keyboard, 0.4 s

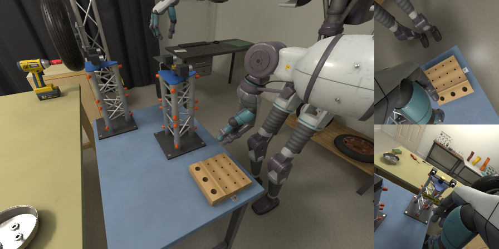R -107 149 932, 0 100 0, -93 0 -36, 28, tips 21 34 153, 34 83 154, 9 82 155. L 114 361 411, -68 68 -28, -51 -71 -48, 9, tips 21 -37 153, 23 -80 155, 8 -55 93. Base. Camera 1283, 0 60 80, 100 1 0

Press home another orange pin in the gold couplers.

R> x1 L> d23 r11 s52 i8 q13 l5
